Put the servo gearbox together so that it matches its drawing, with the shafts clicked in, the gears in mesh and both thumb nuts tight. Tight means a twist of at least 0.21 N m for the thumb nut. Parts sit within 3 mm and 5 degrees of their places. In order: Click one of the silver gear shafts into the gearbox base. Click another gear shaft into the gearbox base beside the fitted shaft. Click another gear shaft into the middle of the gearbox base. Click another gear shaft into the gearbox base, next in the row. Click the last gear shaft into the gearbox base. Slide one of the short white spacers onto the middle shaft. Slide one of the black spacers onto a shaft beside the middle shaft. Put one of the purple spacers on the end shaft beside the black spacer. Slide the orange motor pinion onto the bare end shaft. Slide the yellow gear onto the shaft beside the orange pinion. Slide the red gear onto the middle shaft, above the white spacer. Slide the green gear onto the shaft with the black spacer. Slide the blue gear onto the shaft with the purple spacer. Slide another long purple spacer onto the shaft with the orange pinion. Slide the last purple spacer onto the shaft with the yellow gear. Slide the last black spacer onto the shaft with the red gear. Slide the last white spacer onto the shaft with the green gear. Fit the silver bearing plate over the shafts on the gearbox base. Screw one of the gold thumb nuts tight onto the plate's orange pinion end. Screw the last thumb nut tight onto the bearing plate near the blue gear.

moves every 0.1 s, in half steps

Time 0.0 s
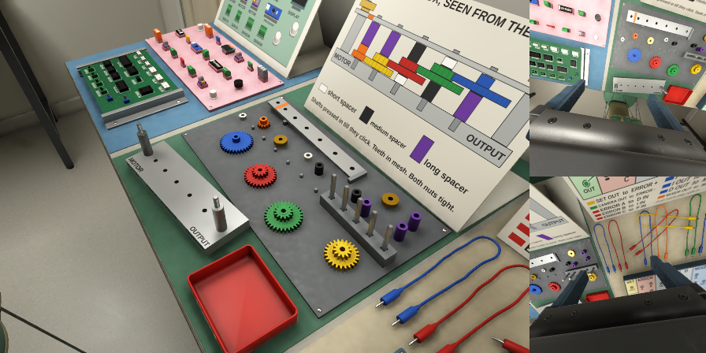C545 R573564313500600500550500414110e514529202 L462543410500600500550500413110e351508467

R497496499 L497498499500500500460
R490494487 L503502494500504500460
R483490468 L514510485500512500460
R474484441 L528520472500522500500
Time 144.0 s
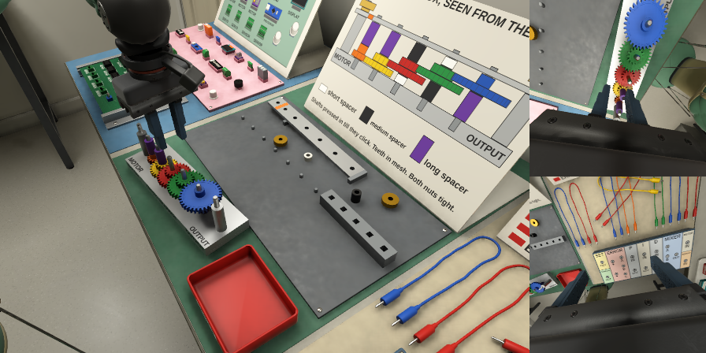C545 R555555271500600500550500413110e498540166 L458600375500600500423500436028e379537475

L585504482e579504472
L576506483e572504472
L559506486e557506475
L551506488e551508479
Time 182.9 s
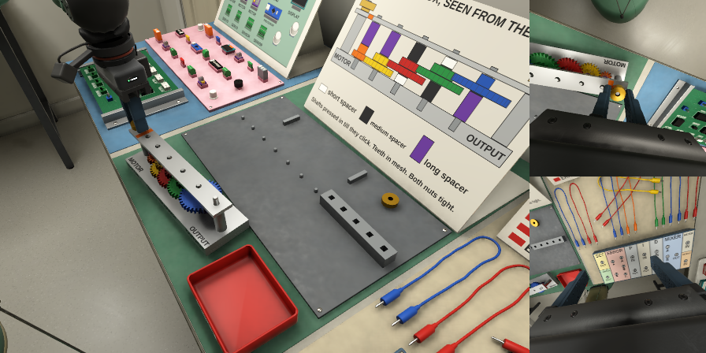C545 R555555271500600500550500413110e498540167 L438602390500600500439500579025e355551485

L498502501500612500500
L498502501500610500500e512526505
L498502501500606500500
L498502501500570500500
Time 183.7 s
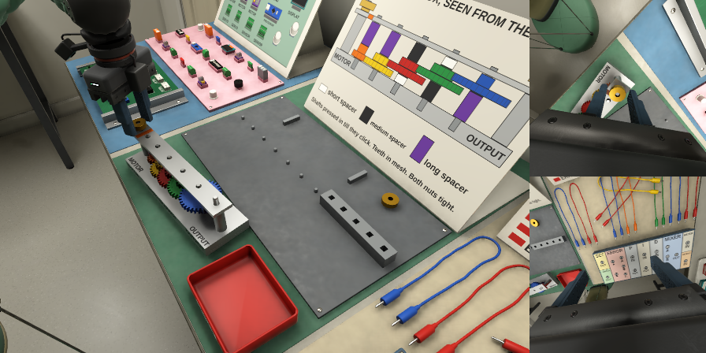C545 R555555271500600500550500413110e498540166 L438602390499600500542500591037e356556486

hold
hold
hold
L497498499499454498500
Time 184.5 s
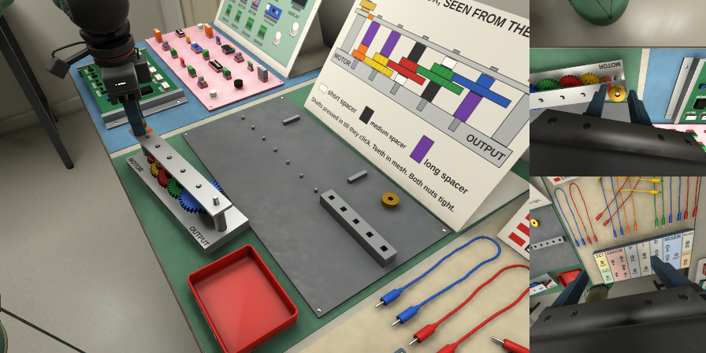C545 R555555271500600500550500413110e498540166 L438602390500600500469500595037e355553485

L498498501500390500500e501480495
L498498501500392500500
L498496501500394500500e501480495
L497498502500394500500
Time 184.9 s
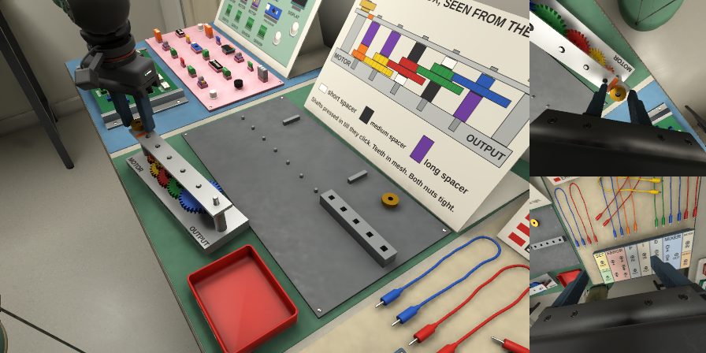C545 R555555271500600500550500413110e498540166 L438602390500600500405500531037e354548484

L496496500500392500500e500482496
L497498499500392500500
L498498501500392500500e503480494
L498498501500392500500
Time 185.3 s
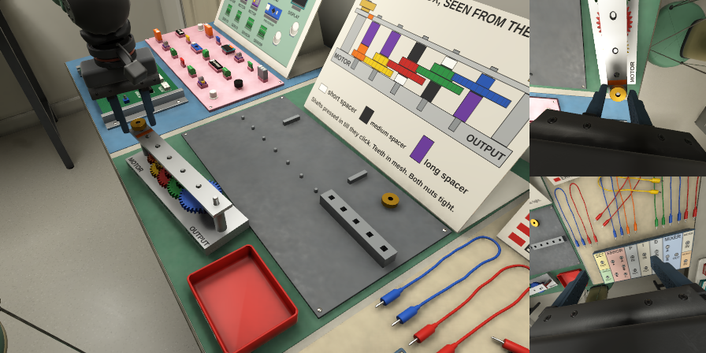C545 R555555271500600500550500414110e498540166 L438602390500600500413500451037e353543483

L497496499500392500500e501482495
L496498500500392500500
L497498502500392500500e499478494
L498498501500394500500
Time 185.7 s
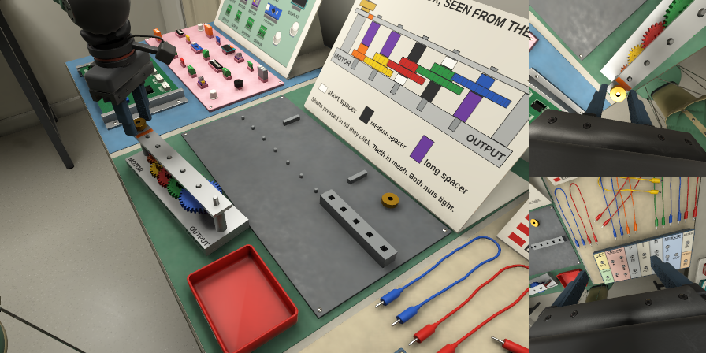C545 R555555271500600500550500414110e498540166 L438602390499600500477500403037e352538482

L497496499500392500500e499476494
L497498499499392498500
L498496501500390500500e499476491
L497498502500394500500
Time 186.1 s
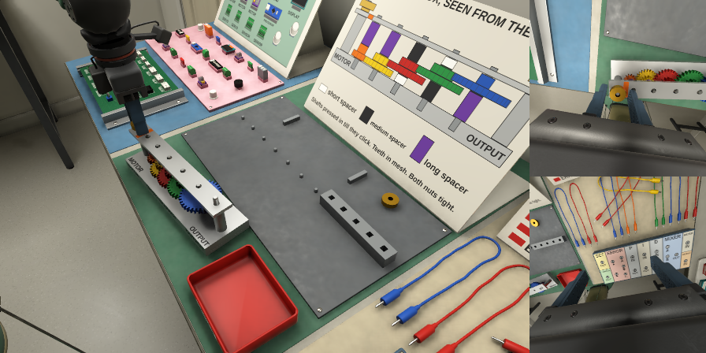C545 R555555271500600500550500413110e498540166 L438602390499600500556500417037e350533480

L497496499500394500500e499476491
L497498499500392500500
L498498501500390500500e500472488
L498498501500392500500
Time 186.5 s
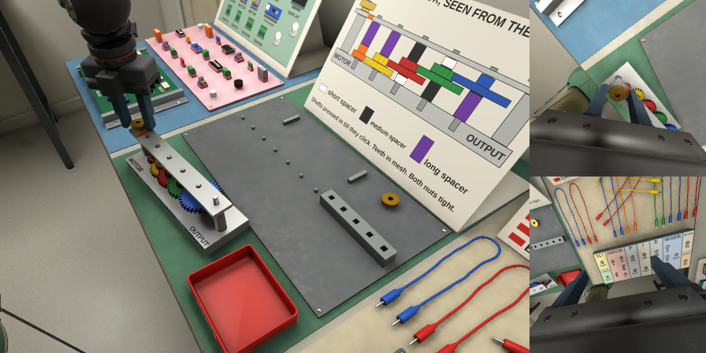C545 R555555271500600500550500413110e498540167 L438602390499600500599501484037e349527477

L497496499500396500500
L496498500500424500500e502480492
L497496502501454497500
L498498501501480497500
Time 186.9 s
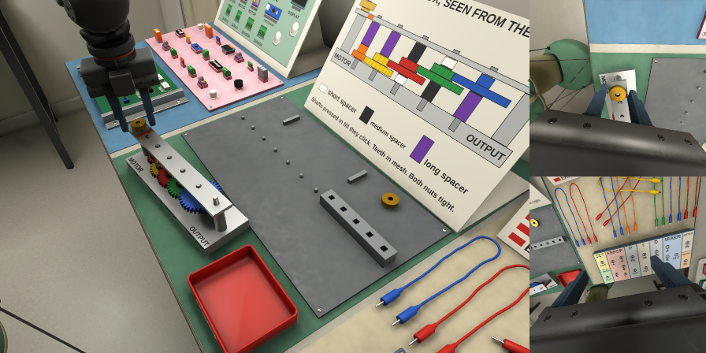C545 R555555271500600500550500413110e498540166 L438602390500600500594500533037e348522475

L498498501500494500500
hold
L497498499500500500463
hold
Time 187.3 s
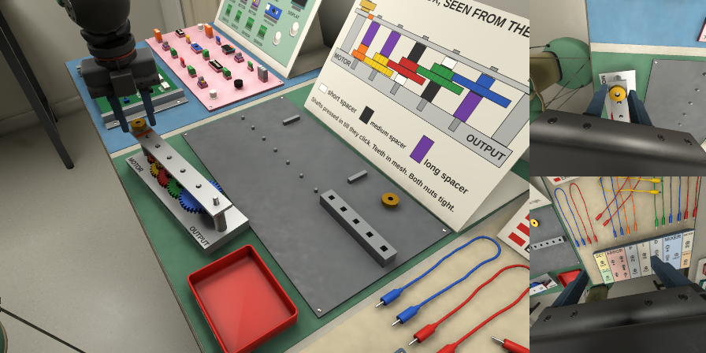C545 R555555271500600500550500413110e498540166 L438602390500600500594500535037e348522475

hold
hold
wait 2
L497496502500548500500
L497496502500594500500e512530512
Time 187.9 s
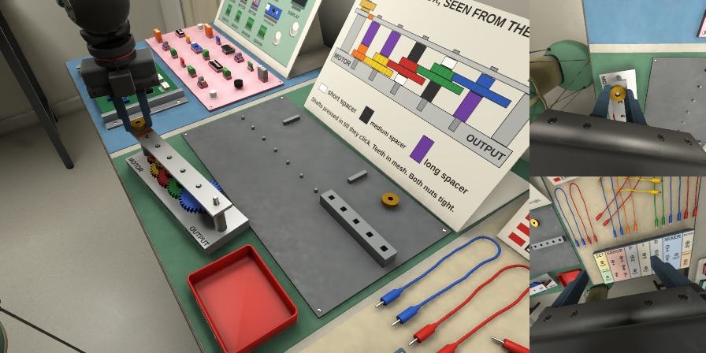C545 R555555271500600500550500413110e498540166 L438602390500600500598500521025e348523476

L497496502500608500500
L498498501500610500500e515532514
L498498501500612500500e516528511
L498498501500610500500
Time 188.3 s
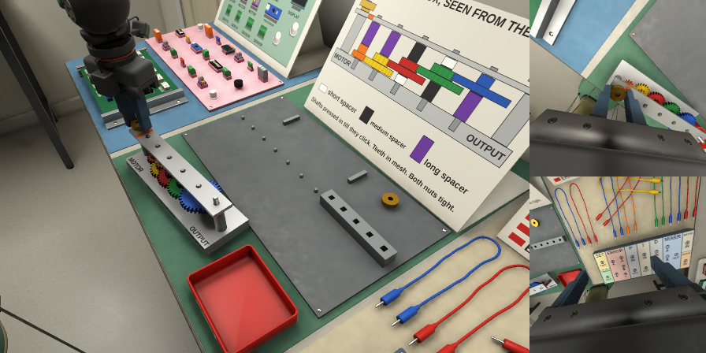C545 R555554271500600500550500414110e498540166 L438602390500600500581500441025e350530479

L498498501500608500500e512528512
L497498502500612500500
L497498502500610500500e511524507
L498498501500606500500
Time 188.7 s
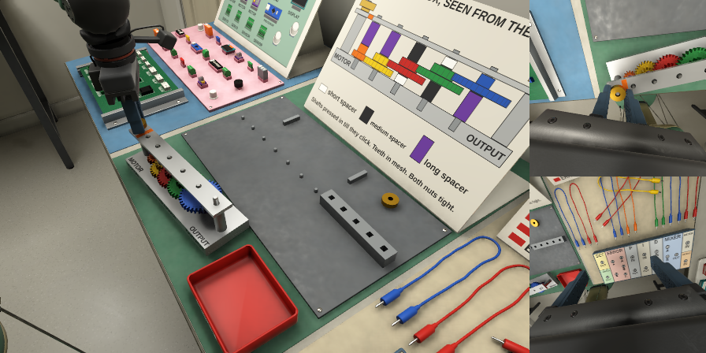C545 R555555271500600500550500413110e498540166 L438602390500600500511500401025e351535481

L498498501500610500500
L498498501500610500500e513524506
L498498501500612500500
L498498501500610500500
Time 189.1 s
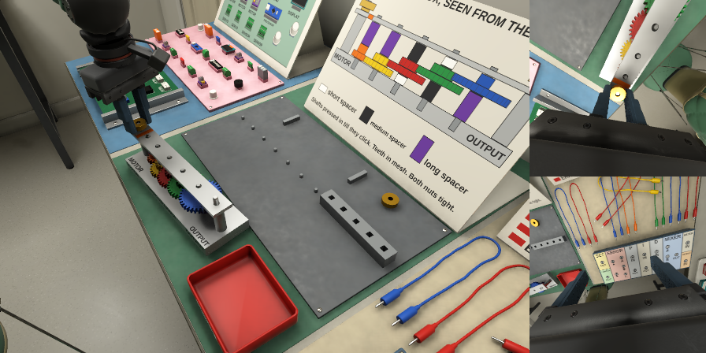C545 R555555271500600500550500414110e498540166 L438602390500600500433500425025e352541482

L498498501500608500500e511526507
L498498501500610500500
L498498501500612500500e510522506
L498498501500610500500
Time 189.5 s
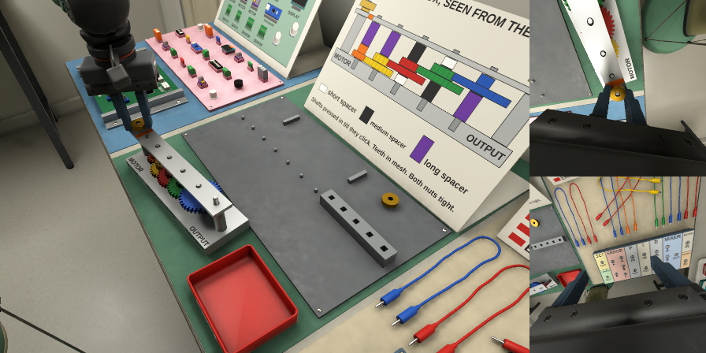C545 R555555271500600500550500413110e498540166 L438602390500600500400500498025e353546484

L498498501500610500500e509522507
L498498501500608500500
L498498501500610500500e509522507
L497498499500610500500
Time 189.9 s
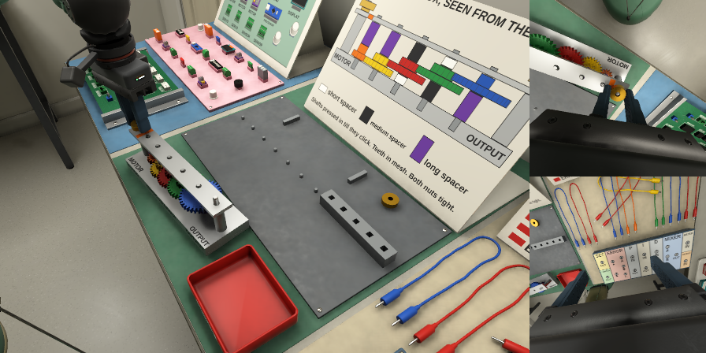C545 R555555271500600500550500413110e498540166 L438602390500600500432500573025e355550485

L497498499500610500500e510522506
L496498500499610498500
L497498502499610498500e508526502
L497498502500604500500
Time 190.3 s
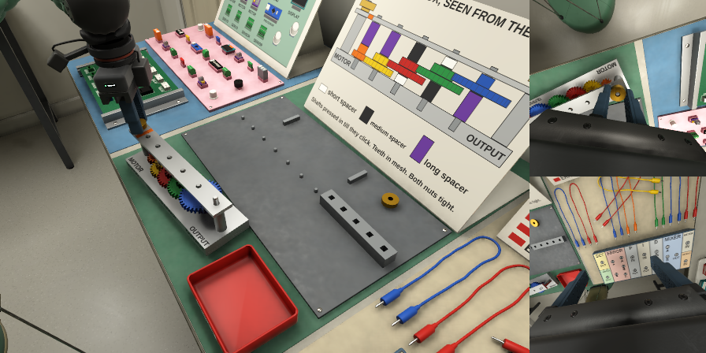C545 R555555271500600500550500413110e498540166 L438602390500600500508500600025e356555485

L497498502500572500500
L498498501500536500512e507506500
L497498502500514500500
hold
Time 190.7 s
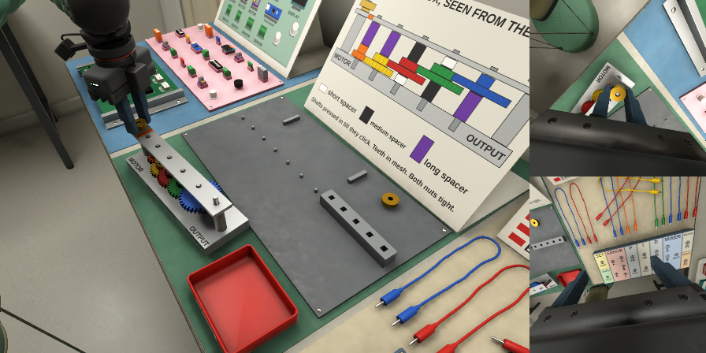C545 R555555271500600500550500414110e498540166 L438602390500600500543500591027e356557486

hold
L497496499
hold
L497498499
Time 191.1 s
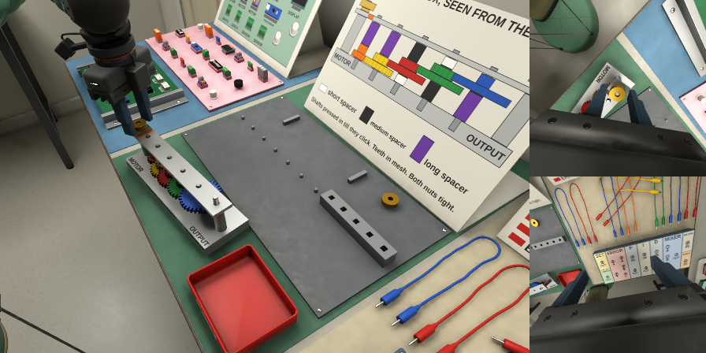C545 R555555272500600500550500414110e498540166 L438602390500600500542500591037e356557486

hold
hold
L498498501500454500500
L498498501500408500500e501486497
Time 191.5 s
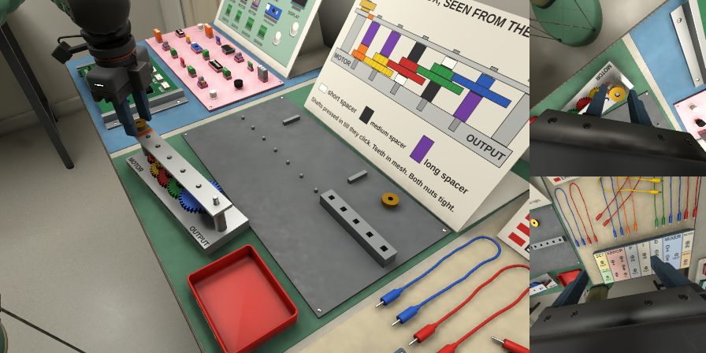C545 R555555271500600500550500413110e498540166 L438602390500600500520500598037e356556486

L497496499500392500500
L496496500500392500500e498482497
L497498499500390500500
L498498501500390500500e500480496
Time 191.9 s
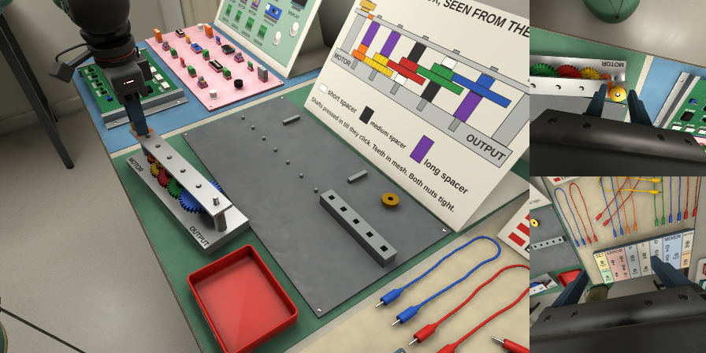C545 R555555271500600500550500413110e498540166 L438602390500600500441500581037e355552485

L498498501500392500500
L497496502502392499500e500482496
L496498500502392499500
L497498499500392500500e501478495
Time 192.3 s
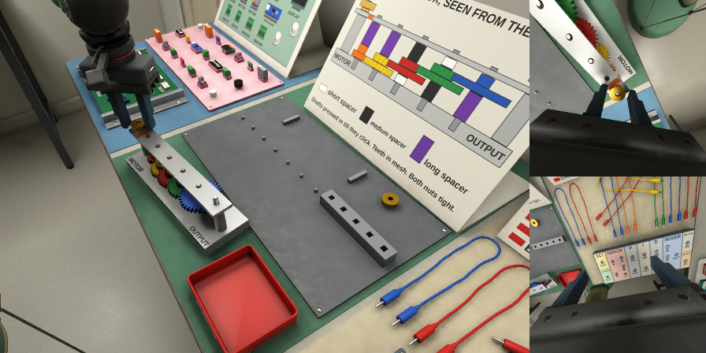C545 R555555271500600500550500413110e498540166 L438602390500600501401500511037e354547484

L498498501500394500500
L498496501500392500500e500480496
L497498499499392498500
L498496501500390500500e500480496
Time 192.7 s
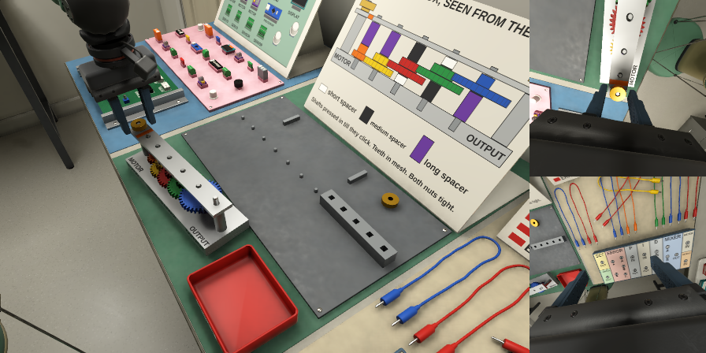C545 R555555271500600500550500413110e498540166 L438602390500600500418500443037e353542483

L497498502500392500500
L497496499500392500500e502476492
L496498500500390500500
L498496501500392500500e500478493
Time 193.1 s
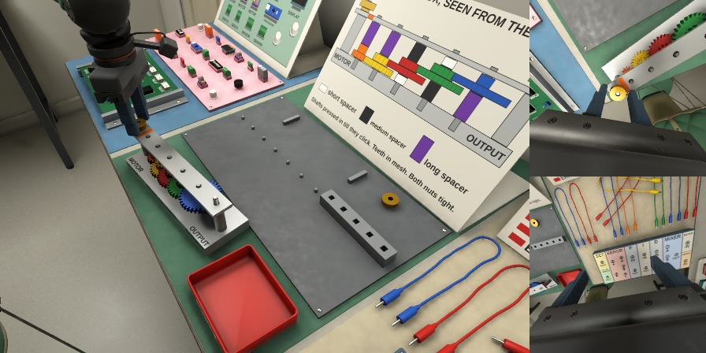C545 R555555271500600500550500413110e498540166 L438602390499600501496500400037e352537481

L498498501499390498500
L497498499499390498500e498478492
L496498500500390500500
L497496502500392500500e501476490
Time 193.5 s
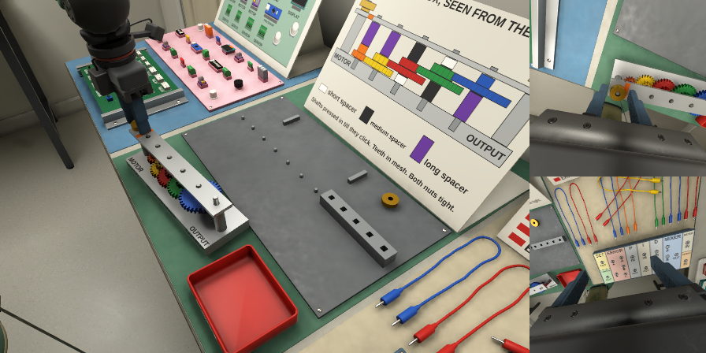C545 R555555271500600500550500413110e498540166 L438602390499600500571501430037e350532479

L498496501500394500500
L497496499500390500500e501474490
L497498499500392500500
L498498501500400500500e500474488
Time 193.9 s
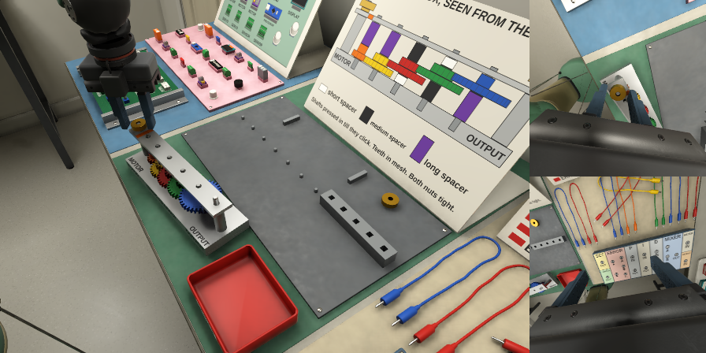C545 R555555271500600500550500413110e498540166 L438602390499600500600501495037e349526477

L498498501499424498500
L496496500499456498500
L496498500500480500500
hold
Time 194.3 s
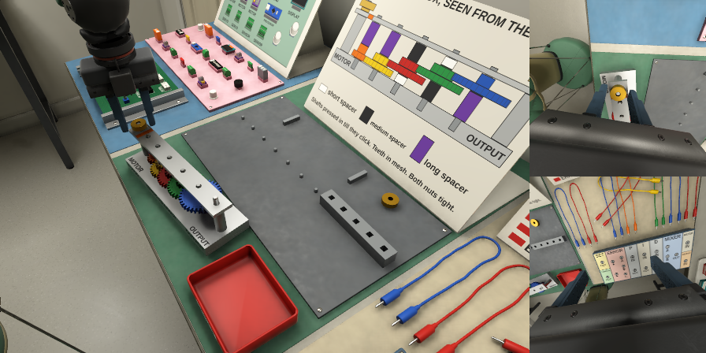C545 R555555271500600500550500413110e498540167 L438602390500600500594501534037e348523476

hold
L498498501500500500463
hold
hold
hold
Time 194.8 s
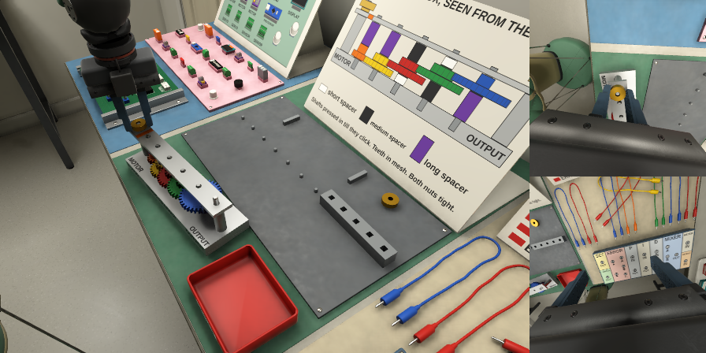C545 R555555271500600500550500413110e498540167 L438602390499600500594501535026e348523476

hold
hold
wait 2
L497498499500548500500e512510505
L497498499500594500500
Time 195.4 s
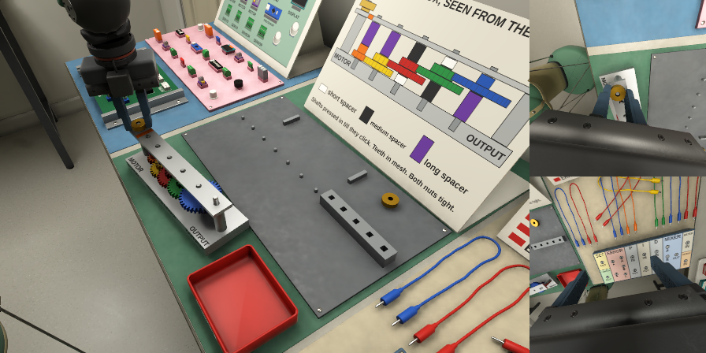C545 R555555271500600500550500413110e498540167 L438602390499600500599501510025e348523476

L497498499499608498500
L497498499499608498500e512532512
L497498499500612500500
L497498499500610500500e514530512
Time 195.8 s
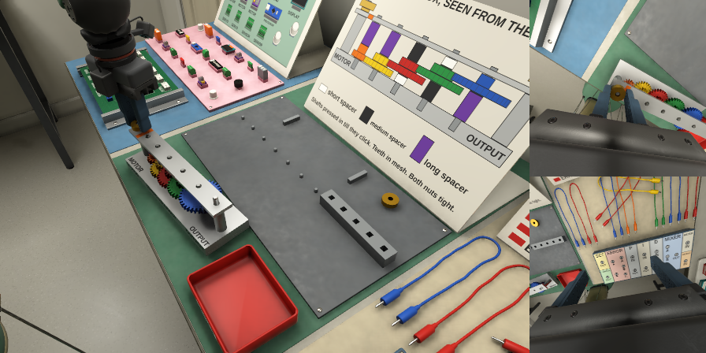C545 R555555271500600500550500413110e498540166 L438602390499600500575501433025e350530479

L497498499500612500500
L496498500500608500500e512526509
L496498500500606500500
L496498500500608500500e513526506
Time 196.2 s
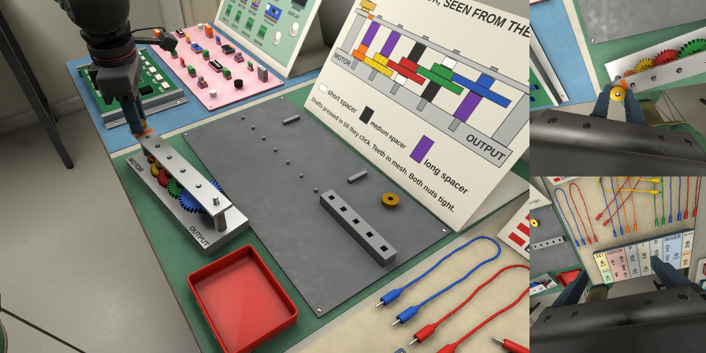C545 R555555271500600500550500413110e498540166 L438602390500600500501501400025e351535481

L497498502500610500500
L497498502500608500500e511526507
L497498502500610500500
L497498502500610500500e511528507
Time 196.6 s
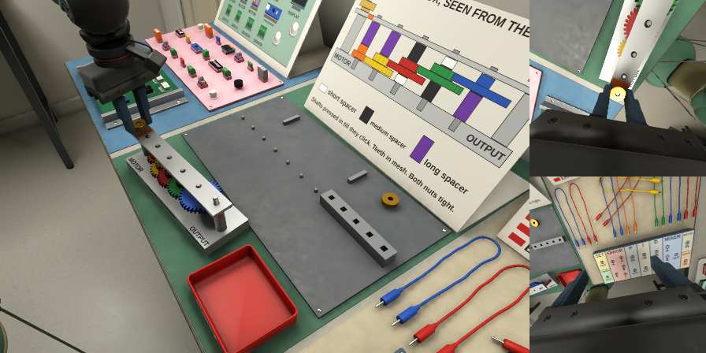C545 R555555271500600500550500413110e498540166 L438602390500600500427500432025e352541482

L497498502500610500500
L497498502500610500500e510524506
L497498502500608500500
L497498502500610500500e511520503
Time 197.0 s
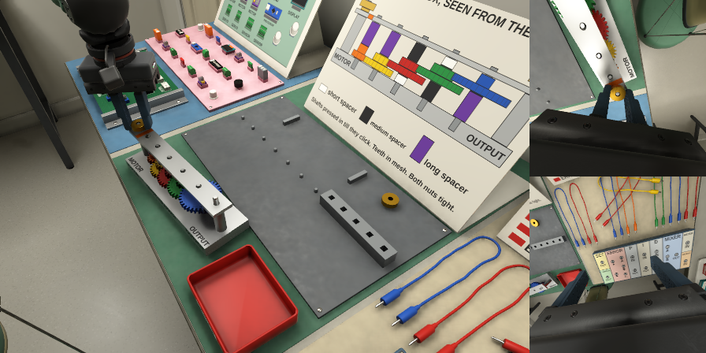C545 R555555271500600500550500413110e498540166 L438602390500600500400500509025e353546484

L498498501500610500500
L498498501500608500500
L498498501500608500500e512524505
L498498501500612500500
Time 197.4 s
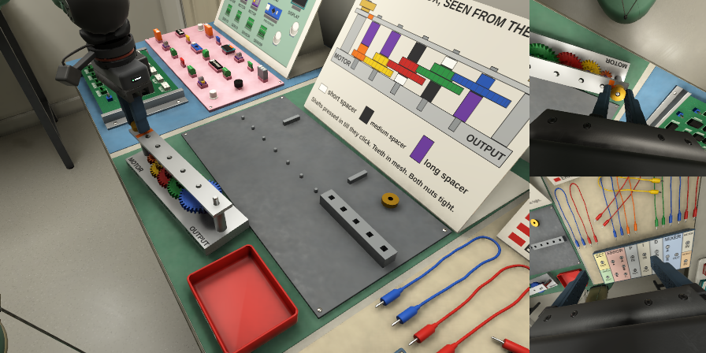C545 R555555272500600500550500414110e498540167 L438602390500600500439500580025e355551485

L498498501500612500500e512524505
L498498501500610500500
L498498501500608500500e509520504
L498498501500604500500
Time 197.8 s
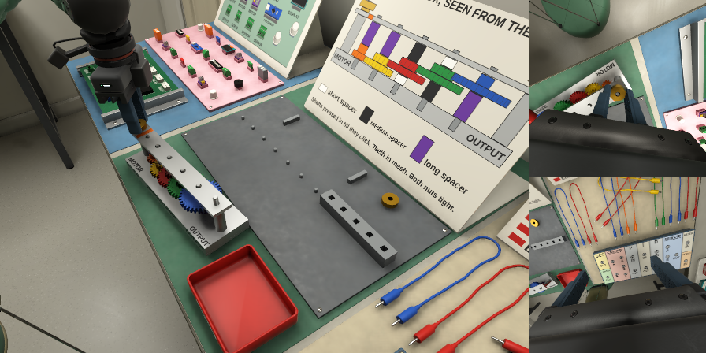C545 R555555271500600500550500414110e498540166 L438602390500600500518500598025e356555485

L498498501500570500500
L498498501499534498512
L498498501499514498500
hold
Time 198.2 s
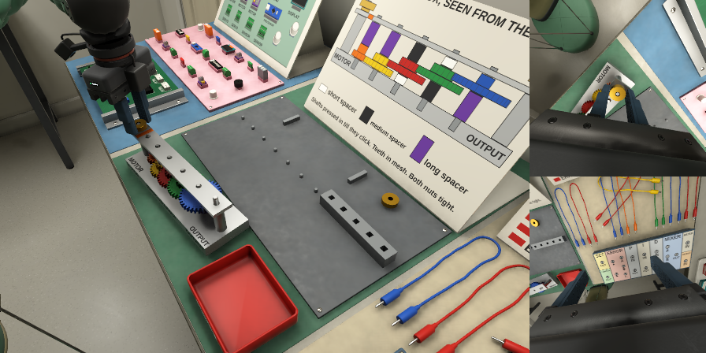C545 R555555271500600500550500413110e498540166 L438602390500600500542500591037e356558486

hold
hold
hold
L497498499500454500500e502490499
L497498499500408500500
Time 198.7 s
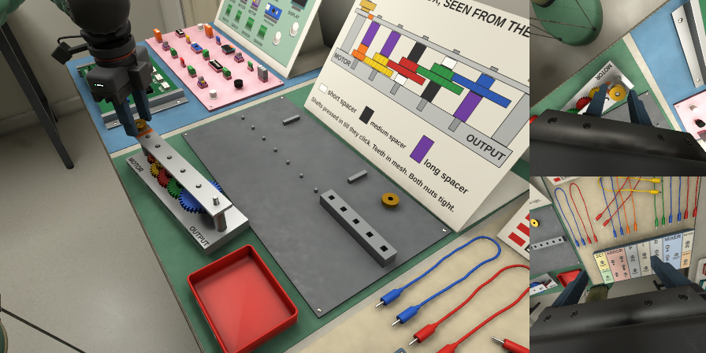C545 R555555271500600500550500414110e498540166 L438602390500600499519500598037e356556486

L496496500500392500500e500482496
L497498502500392500500
L498496501500390500500e500478496
L498498501500390500500
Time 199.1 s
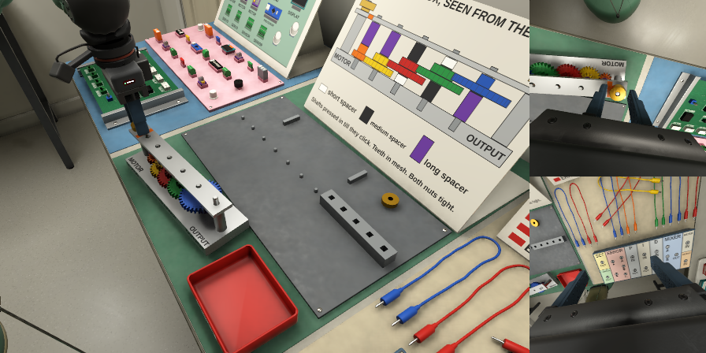C545 R555555271500600500550500413110e498540166 L438602390500600500440500580037e355552485

L497496499500390500500e501480495
L496498500500392500500
L498496501500390500500e500480496
L498498501500390500500
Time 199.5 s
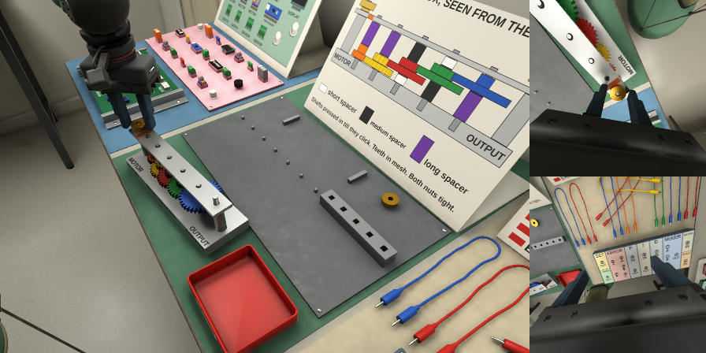C545 R555555271500600500550500413110e498540166 L438602390500600500400500509037e354547484

L497498499500390500500e501480495
L497498499500392500500
L497496502500388500500e500478493
L497498502500392500500
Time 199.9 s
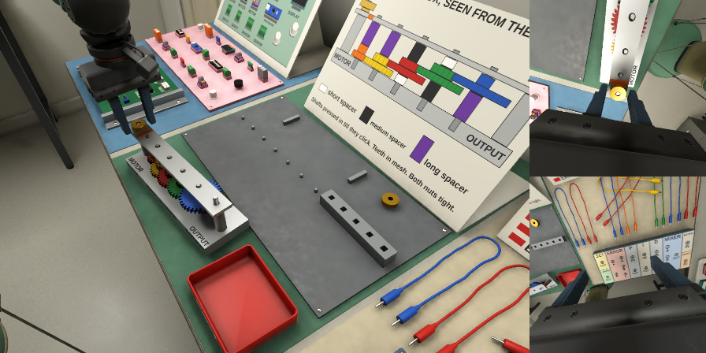C545 R555555271500600500550500413110e498540166 L438602390500600500419500441037e353542483

L497498499500392500500e501480495
L497498499500392500500
L498496501500390500500e500478493
L497498502500390500500
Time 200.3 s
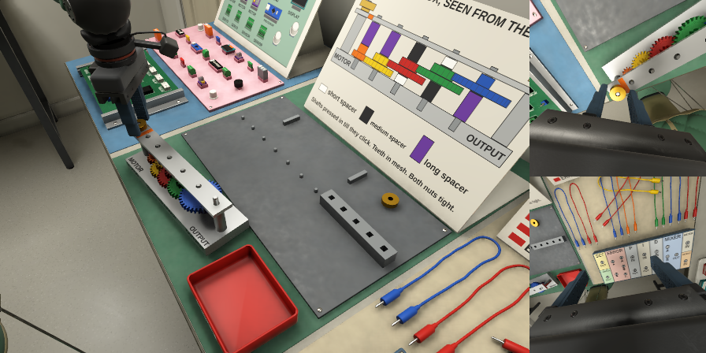C545 R555555271500600500550500413110e498540166 L438602390499600500489500401037e352537481

L496498500499390498500e496478493
L497498499499390498500
L498496501500392500500e502476492
L498498501500396500500
